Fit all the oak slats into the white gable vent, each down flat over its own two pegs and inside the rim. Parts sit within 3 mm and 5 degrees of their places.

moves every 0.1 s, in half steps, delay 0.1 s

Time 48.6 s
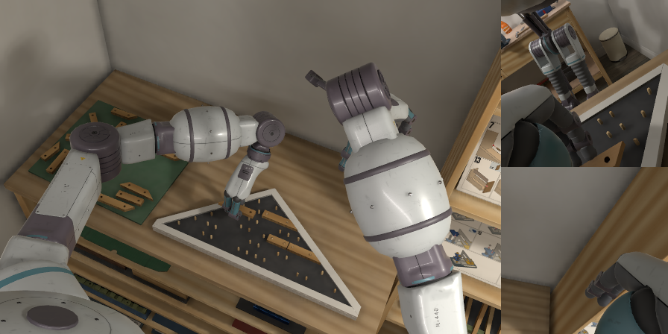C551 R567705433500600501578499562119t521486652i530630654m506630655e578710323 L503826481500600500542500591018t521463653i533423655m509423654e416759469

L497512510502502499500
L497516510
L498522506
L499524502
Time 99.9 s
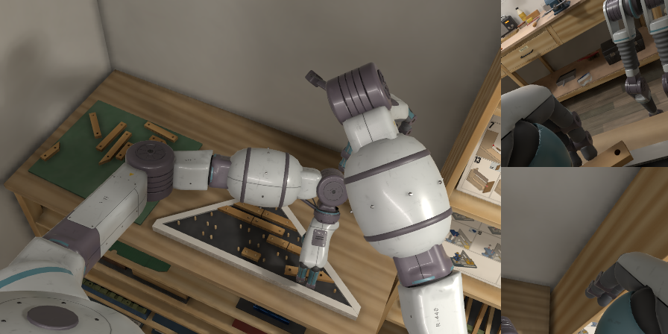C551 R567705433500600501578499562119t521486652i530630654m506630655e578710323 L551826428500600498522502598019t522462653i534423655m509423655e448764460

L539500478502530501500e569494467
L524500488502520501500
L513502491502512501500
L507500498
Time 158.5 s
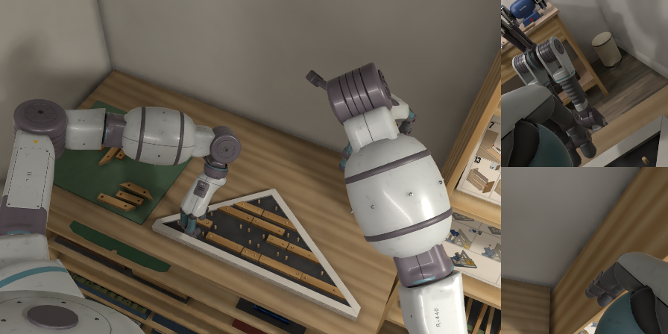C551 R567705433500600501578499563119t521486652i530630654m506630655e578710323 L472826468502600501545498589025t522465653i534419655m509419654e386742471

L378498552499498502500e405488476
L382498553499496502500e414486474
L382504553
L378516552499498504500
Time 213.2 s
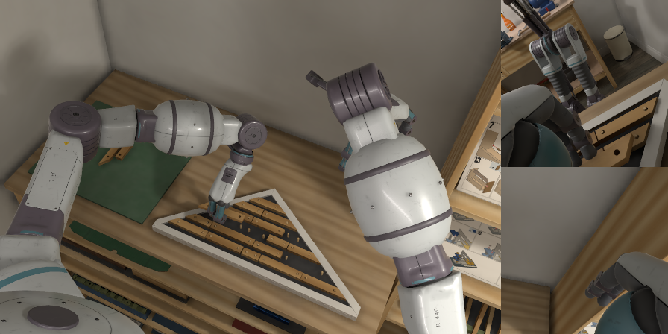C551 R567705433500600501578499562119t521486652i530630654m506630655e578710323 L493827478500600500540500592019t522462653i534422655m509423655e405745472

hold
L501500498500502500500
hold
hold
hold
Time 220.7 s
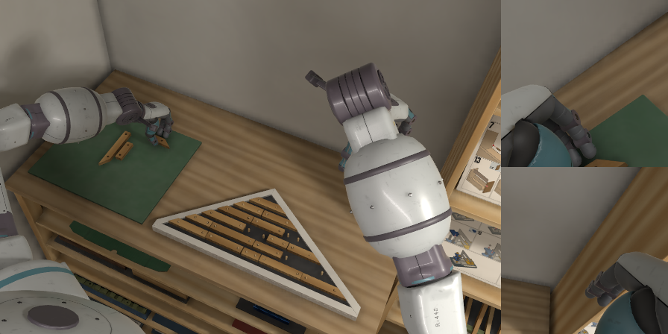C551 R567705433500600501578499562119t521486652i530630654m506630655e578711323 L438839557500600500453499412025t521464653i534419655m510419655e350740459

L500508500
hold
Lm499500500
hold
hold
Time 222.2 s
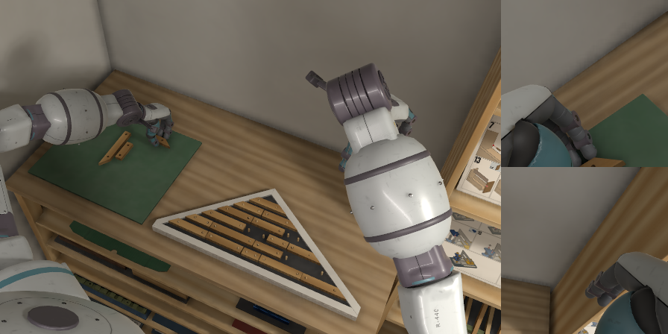C551 R567705433500600501578499562119t521486652i530630654m506630655e578711323 L438839557500600500453500412020t522463653i534422655m509421655e351741459

Lt500499500i500502500m500501500
Lt500496499i500502499m500501499
hold
L498498499t500494499i499504499m500503499
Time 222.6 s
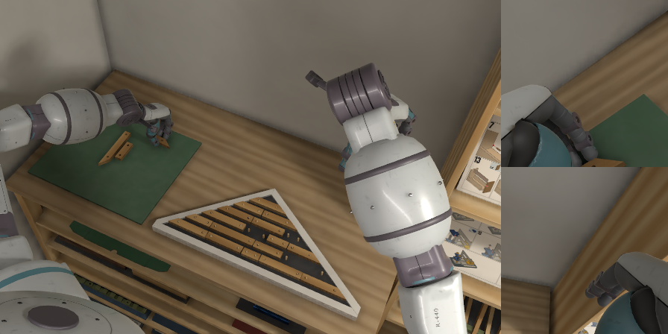C551 R567705433500600501578499562119t521486652i530630654m506630655e578711323 L438839557500600500453500412019t521463653i534423655m509423655e351741459

L498492499t500495499
L500482500
L502472501
L510462492
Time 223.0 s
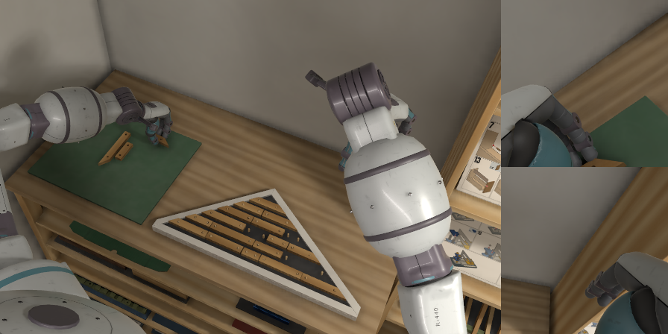C551 R567705433500600501578499562119t521486652i530630654m506630655e578710323 L438836557499600500453500412018t521463653i534424655m509423655e349740458

L520456481
L539460465
L557472449
L578482434
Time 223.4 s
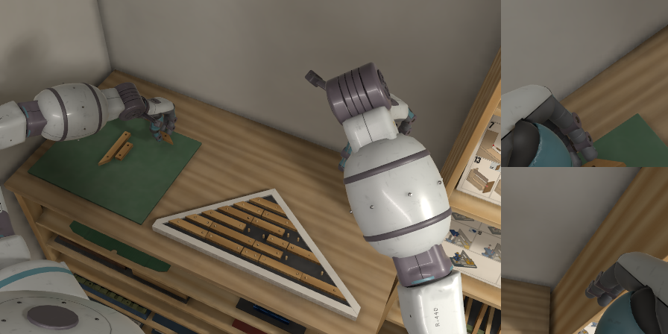C551 R567705433500600501578499562119t521486652i530630654m506630655e578710323 L446828550500600500453500412018t521463653i534424655m509423655e348738458

L590488423
L595492416500498500500e527502514
L597494417e536500518
L597494417e542508520
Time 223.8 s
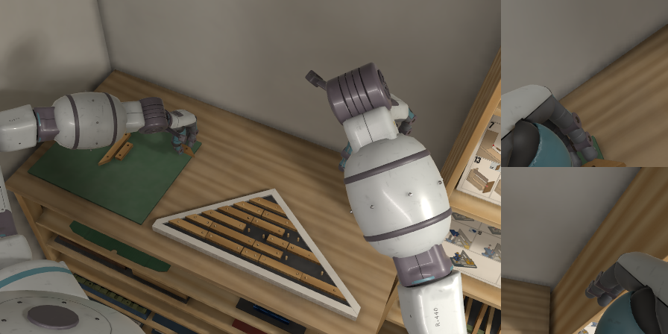C551 R567705433500600501578499562119t521486652i530630654m506630655e578710323 L463826535500600500454500411018t521463653i534424655m509423655e351739459

L594500416e548512521
L595500416
L597498419
L595500416498498499500
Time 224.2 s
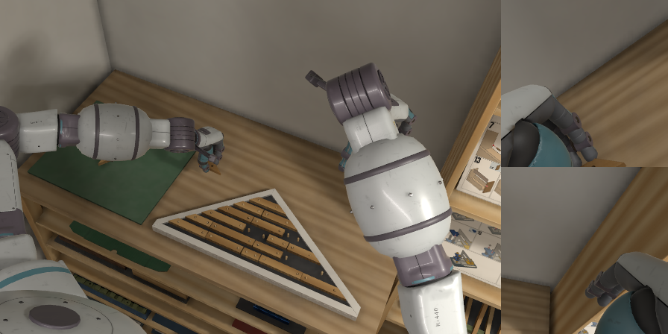C551 R567705433500600501578499562119t521486652i530630654m506630655e579711323 L483825517500600500454500411018t521463653i534424655m509423655e361741464

L595500416
L595502416e578516519
L595504416500500500500e584516519
L595504416e589518516
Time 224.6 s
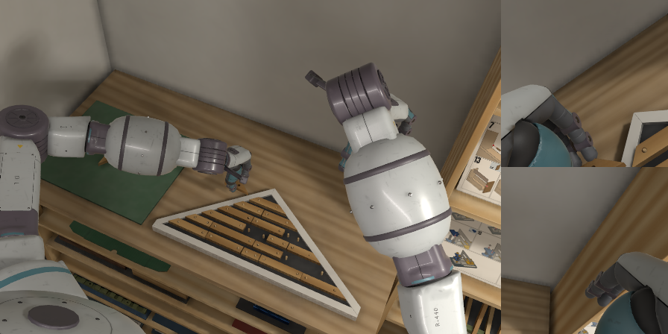C551 R567705433500600501578499562119t521486652i530630654m506630655e578711323 L504825500500600500455500411018t521463653i534424655m509423655e376745468

L594508416e594522511
L597502419e597520508
L595504418500498500500e603520503
L586510420e599522500
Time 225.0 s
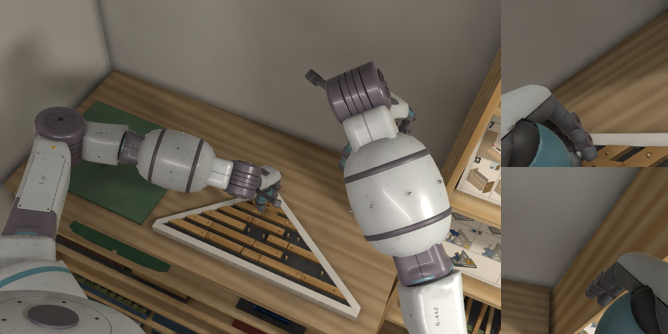C551 R567705433500600501578499562119t521486652i530630654m506630655e578710323 L524826482500600500455500411018t521463653i534424655m509423655e396749471

L579502430e588518497
L565502445e572514495
L549502457e556510492
L533498472t502495499i500503499e537506494
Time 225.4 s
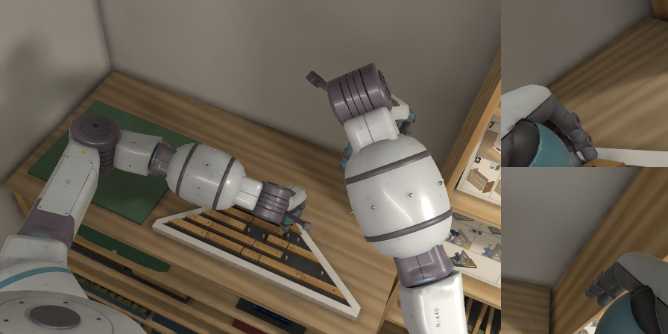C551 R567705433500600501578499562119t521486652i530630654m506630655e578711323 L541827467500600499456499410018t521463653i534424655m509423655e418753470

L519500482501500498500e522502496
L509504490e513504499
hold
L501500498500500500500
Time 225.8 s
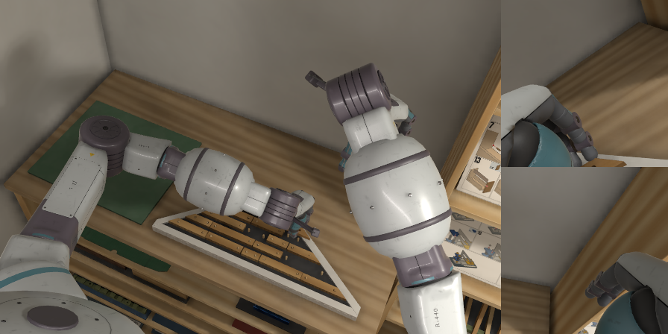C551 R567705433500600501578499562119t521486652i530630654m506630655e579711323 L544827465500600500456500410018t522463654i534424655m509424655e421754470

hold
hold
L500500500
hold
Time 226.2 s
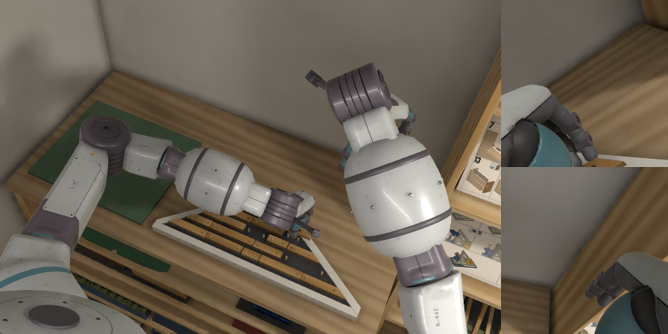C551 R567705433500600501578499562119t521486652i530630654m506630655e579711323 L544827465500600500456500410018t522463654i534424655m509424655e421754470

hold
L502510501492498506500
L502518499485498510500
L502524499488500507500
L500524500495500503500
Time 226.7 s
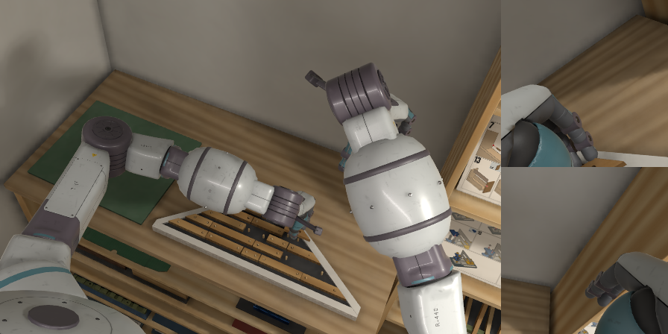C551 R567705433500600501578499562119t521486652i530630654m506630655e579711323 L544829464496600494457493410018t522463654i534424655m509424655e423754470

L498520501
L498512499
L498510499
L500510500
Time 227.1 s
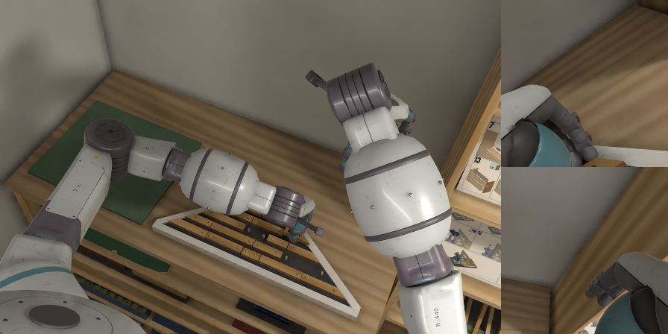C551 R567705433500600501578499562119t521486652i530630654m506630655e579711323 L544833464495600492457491410018t522463654i534424655m509424655e423756469

Lt500494498
L500504500
hold
hold
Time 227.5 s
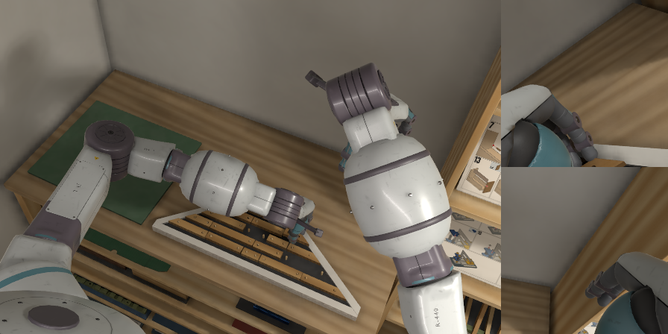C551 R567705433500600501578499562119t521486652i530630654m506630655e579711323 L544834464495600492457491410018t522463653i534424655m509424654e423757469

L500502500t500496499i500502499m500501500
Lt500499500i500501500m500501500
L500500500t500501500i500499500m500499500
L500496500
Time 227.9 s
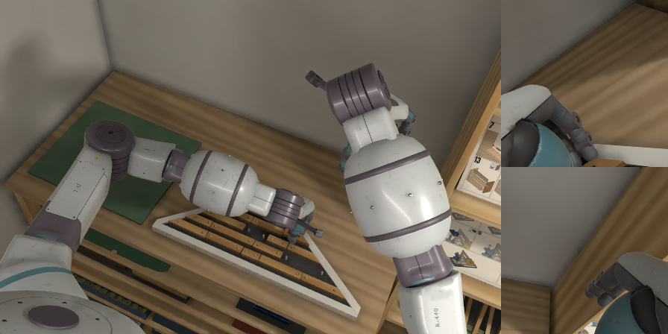C551 R567705433500600501578499562119t521486652i530630654m506630655e579711323 L544834464495600492457491410018t522463653i534424655m509424654e423757469

L500490500t500501500i500499500m500498500
L499480502i500498500
L500478500t500502500i500497500m500498500e499484502
L498478501t500501500i500496500m500497500
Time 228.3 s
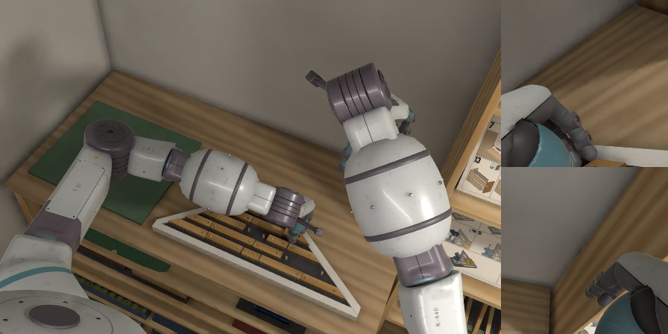C551 R567705433500600501578499562119t521486652i530630654m506630655e579711323 L544831464495600492457491410022t522465653i534422655m509422654e423755470

L488480507500504500500
L472482517500510500500t500499500
L449484534500516500500
L427486546501522498500
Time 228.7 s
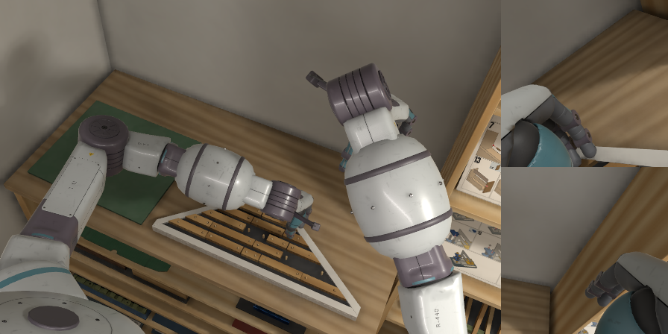C551 R567705433500600501578499562119t521486652i530630654m506630655e578711323 L540827467495600493453491412026t522465653i534419655m509419654e415752471

L408492558501528498500e382474507
L398494563501532498500i499501500e371468500
L395496567499534498500e370470491
L395496567498534499500e374474484
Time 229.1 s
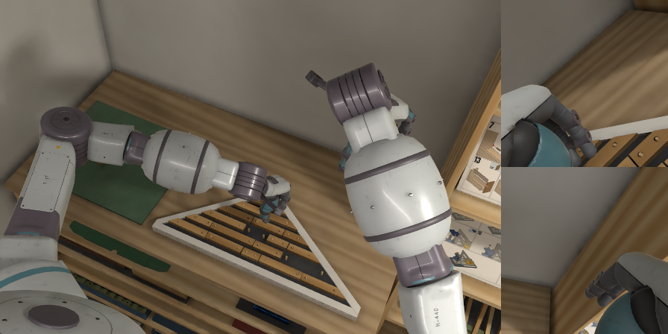C551 R567705433500600501578499563119t521486652i530630654m506630655e578710323 L521825479495600495435493424025t522465653i534419655m509419654e389746471

L393502566500534500500e381476480
L395500567501534498500e389476474
L395498567499534498500e398476470
L394496569499532498500e409476469
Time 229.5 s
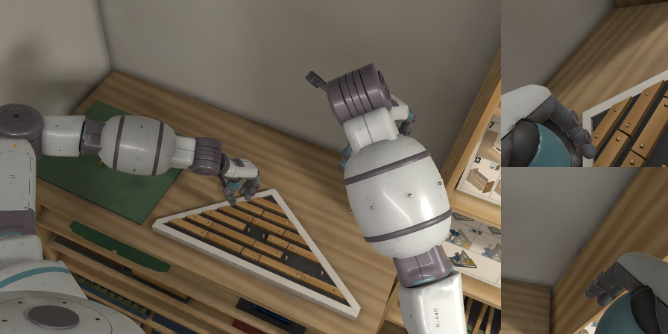C551 R567705433500600501578499562119t521486652i530630654m506630655e578710323 L498825493494600498418494443025t522465653i533420655m509419654e365741465

L393504566499532498500
L395502567499534498500
L396496569501534498500
L394500569500534500500
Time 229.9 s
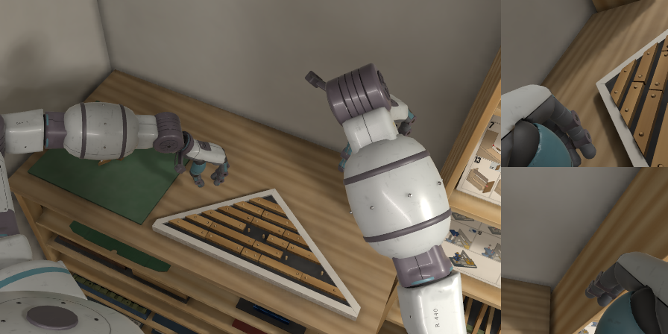C551 R567705433500600501578499562119t521486652i530630654m506630655e578711323 L478825505496600499408496462025t522465653i533420655m509419654e353738460

L395504567498534499500
L397506567499534498500
L395510567499534498500
L395512567500534500500
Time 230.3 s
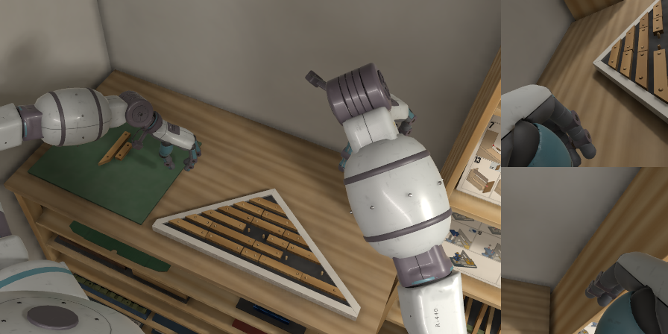C551 R567705433500600501578499562119t521486652i530630654m506630655e578710323 L453826521497600500401497489025t522465653i533420655m509419654e344737455

L397512567500534500500
L397514567498536499500
L397512567498536499500
L397512565498534499500e542512522
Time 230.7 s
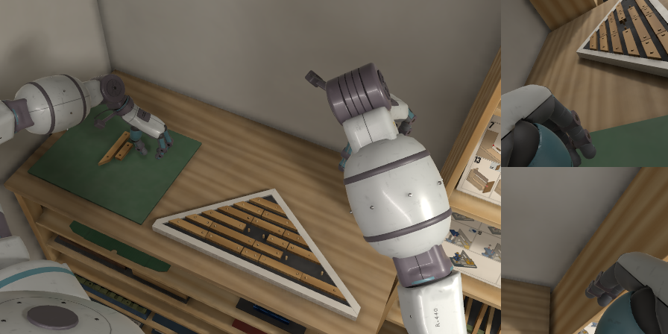C551 R567705433500600501578499562119t521486652i530630654m506630655e578710323 L430828536499600500401499514025t522465653i533420655m509419654e347739457

L408510558500530500500
L424506552500526500500
L440506538499520502500
L457502528499514504500
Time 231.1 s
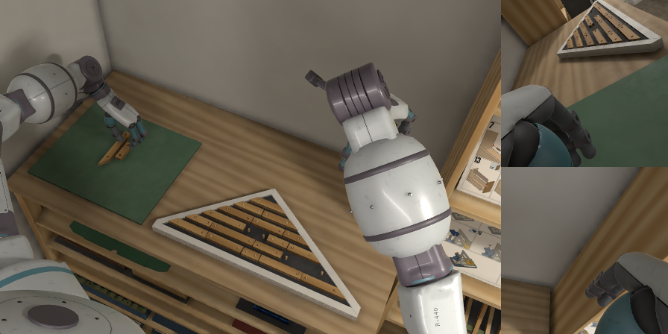C551 R567705433500600501578499562119t521486652i530630654m506630655e578710323 L413830546501600500405501533025t522465653i533420655m509419654e354741460

L472502517499510504500
L485502510499508504500
L492502506
L497502503
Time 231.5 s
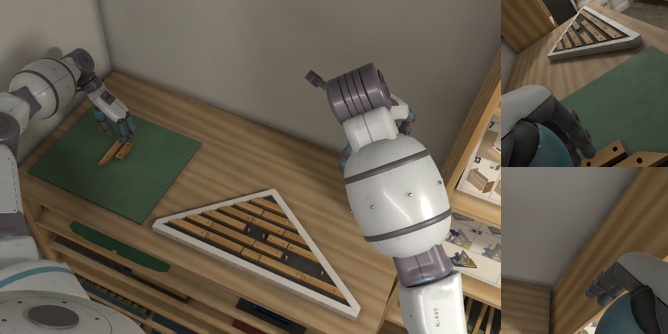C551 R567705433500600501578499562119t521486652i530630654m506630655e578710323 L406830551501600499409501540025t522465653i533420655m509419654e360744463

L498500501
hold
L500500500
hold
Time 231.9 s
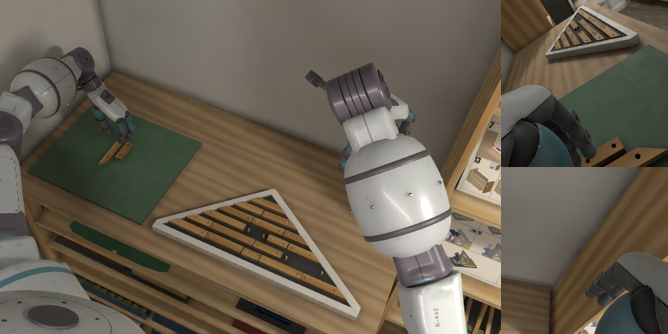C551 R567705433500600501578499562119t521486652i530630654m506630655e578710323 L405831551500600499409500541025t522465653i533420655m509419654e361745463

hold
L496504493
L491508487502502501500
L486512484
L488516484
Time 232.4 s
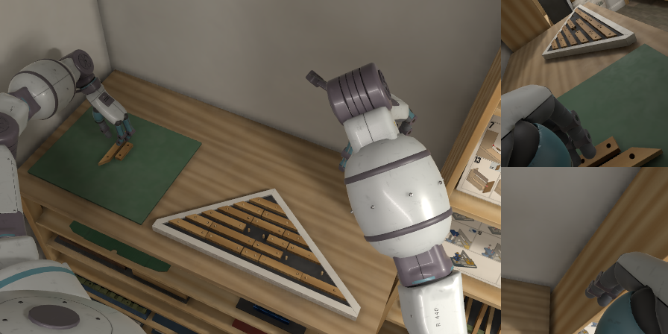C551 R567705433500600501578499562119t521486652i530630654m506630655e578710323 L404832549499600500409499542025t522465653i533420655m509419654e358744462

L492522492501502498500
L499524498
L502520501500500500500
L499514502
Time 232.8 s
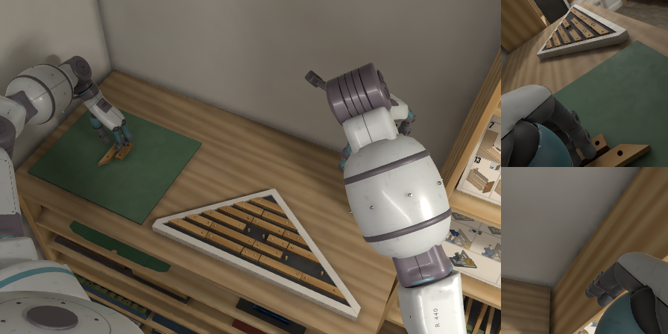C551 R567705433500600501578499562119t521486652i530630654m506630655e578711323 L403837548500600501409500542025t522465653i533420655m509419654e358745462

L495506503
L491500502
L488500505
L486500506
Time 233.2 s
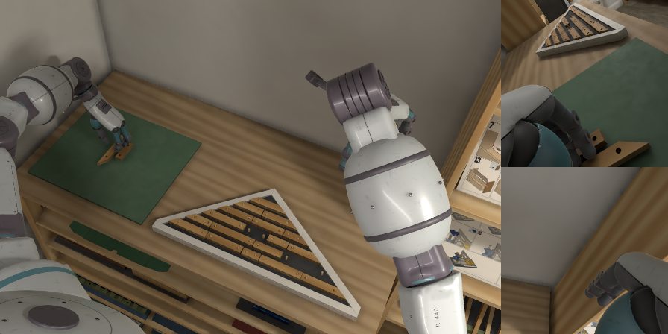C551 R567705433500600501578499562119t521486652i530630654m506630655e578710323 L401837549500600501409500542025t522465653i533420655m509419654e359746462

L488500507
L488500507
L493500504
hold
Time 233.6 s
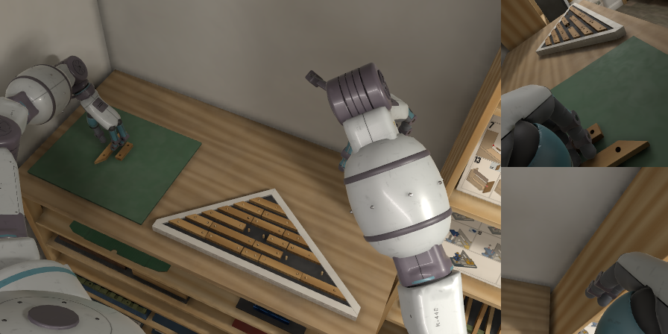C551 R567705433500600501578499562119t521486652i530630654m506630655e578711323 L399837550500600501409500542025t522465653i533420655m509419654e359747462

L502496499
L507490496
L509484496
L509480496
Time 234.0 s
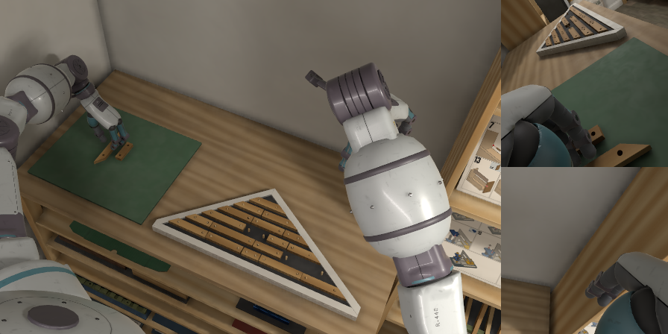C551 R567705433500600501578499562119t521486652i530630654m506630655e578710323 L400836549500600501409500542025t522465653i533420655m509419654e358746462

L505482497
L502488499
L500494500
L500496500
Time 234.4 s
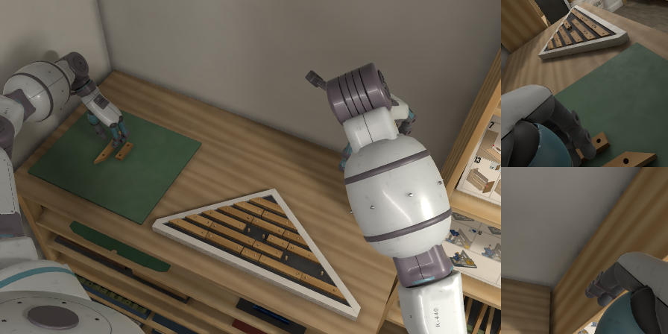C551 R567705433500600501578499562119t521486652i530630654m506630655e578710323 L401833549500600501409500542025t522465653i533420655m509419654e357744462

hold
hold
hold
L502510501
L502522501
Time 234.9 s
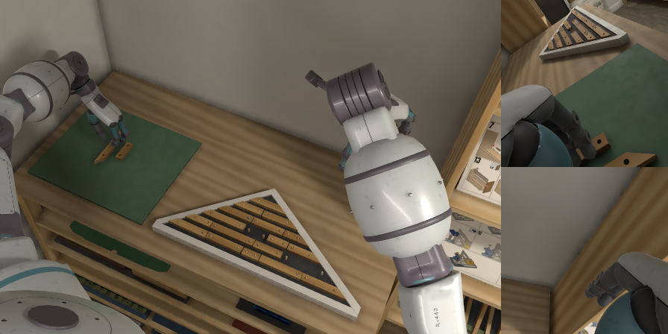C551 R567705433500600501578499562119t521486652i530630654m506630655e578710323 L401833549500600501409500542025t522465653i533420655m509419654e357744462

L500528500
L498528499
L500522500
L500516500
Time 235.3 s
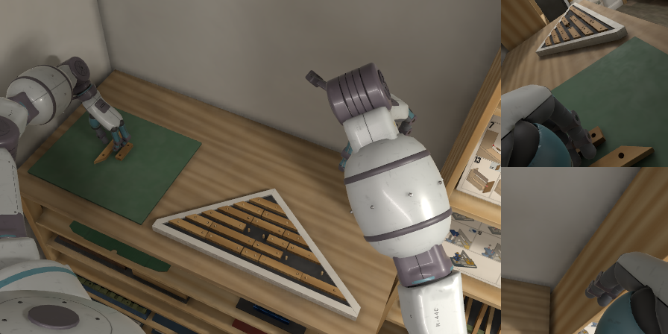C551 R567705433500600501578499562119t521486652i530630654m506630655e578710323 L401839549500600500409500542025t522465653i533420655m509419654e359747462

L500510500
L500508500
L500506500499500502500
Lm501498501
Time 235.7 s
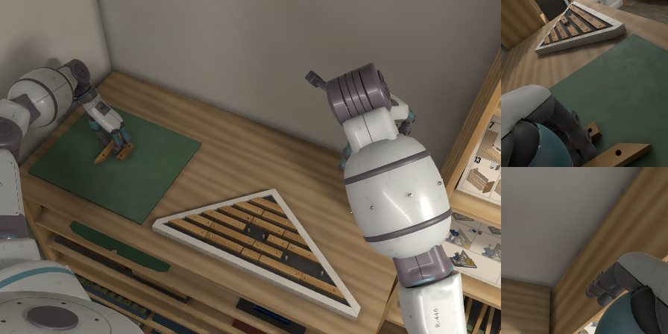C551 R567705433500600501578499562119t521486652i530630654m506630655e578710323 L401840549500600501409500542024t522465653i533420655m509420654e360748462

hold
Li501499500
L500504500
Lt500498500i500503500m500501501
L500502500t500495500i500506500m500505500
Li500506500
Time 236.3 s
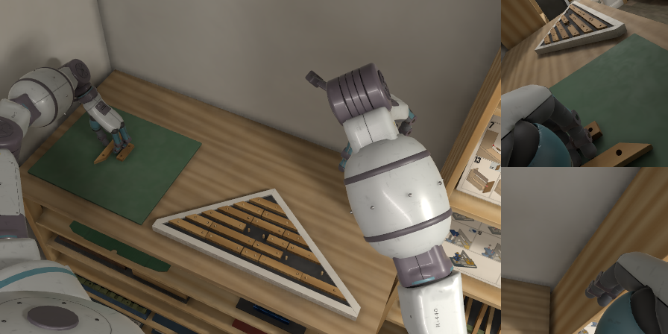C551 R567705433500600501578499562119t521486652i530630654m506630655e578711323 L401840549500600500409500542024t522465653i534420655m510420655e360748463

Lt499500500i500502500m500506500
Lt500497499i499502499m499501499
Lt500495499i499502499
hold
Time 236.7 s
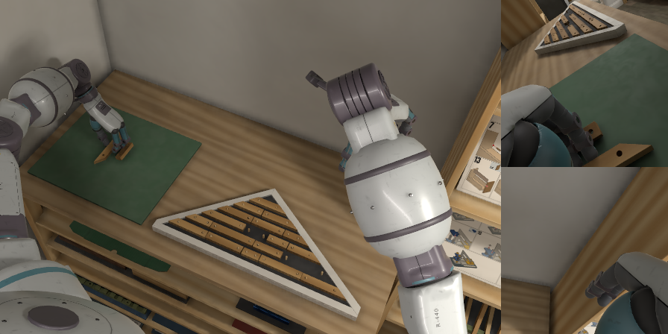C551 R567705433500600501578499562119t521486652i530630654m506630655e578711323 L401840549500600500409500542019t522464654i534424655m509424655e360748462

L500496500
L500488500m500501500
L499478502
L502468499e490480499
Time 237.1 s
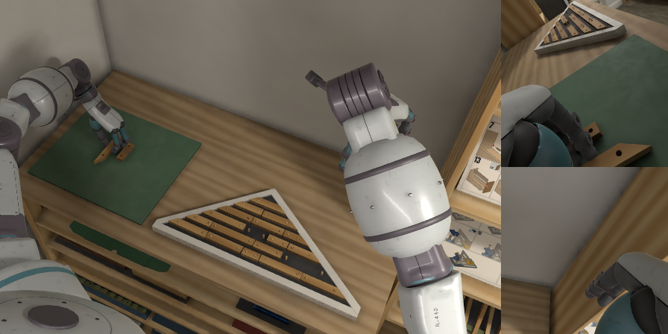C551 R567705433500600501578499562119t521486652i530630654m506630655e578711323 L401839549499600500409499542019t521463654i533424655m509423654e359747462

L513460489500496500500e473470493
L529454479500492500500
L549462464500484500500
L570472449499478498500
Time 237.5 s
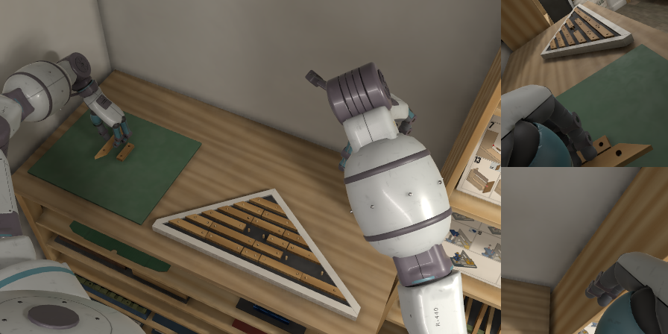C551 R567705433500600501578500562119t521486652i530630654m506630655e578711323 L405830546499600500408499538019t521463654i533424655m509423655e351740459

L588484437499474498500
L599488427501470498500
L606492423501468498500
L606494423501468498500
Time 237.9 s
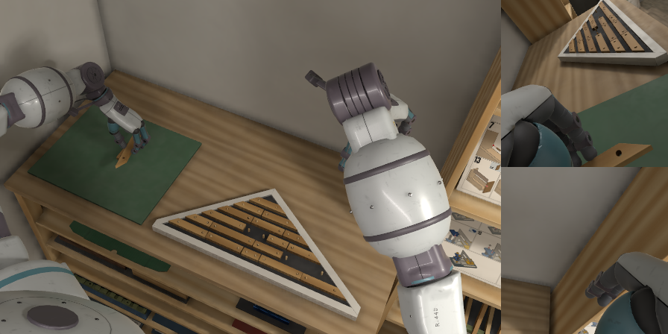C551 R567705433500600501578499562119t521486652i530630654m506630655e578711323 L424826532499600500402499519019t521462654i533424655m509423655e340736453

L606498423501470498500
L606498423501470498500
L608498424501468498500
L608500424501468498500
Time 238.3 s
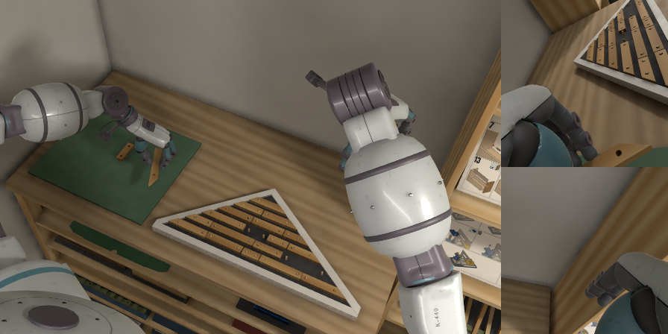C551 R567705433500600501578499562119t521486652i530630654m506630655e578710323 L446825516498600500400498496019t521462654i533424655m509423655e338735452

L604502425501470498500
L601500426501470496500
L601498428501470496500
L601500428501470498500e548512528
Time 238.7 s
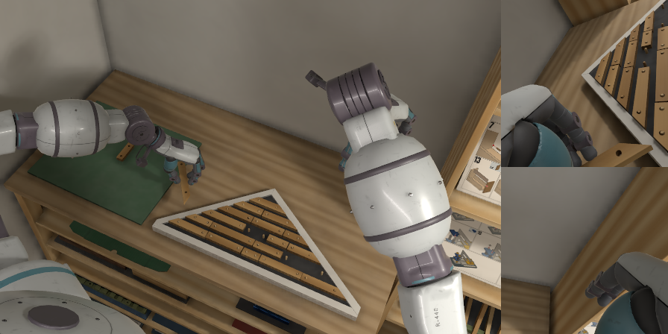C551 R567705433500600501578499562119t521486652i530630654m506630655e578710323 L466825503499600500403499476019t521462654i533424655m509423655e342736454

L603502427500470500500
L610498422501468498500
L610500422501468498500
L605504425500468500500
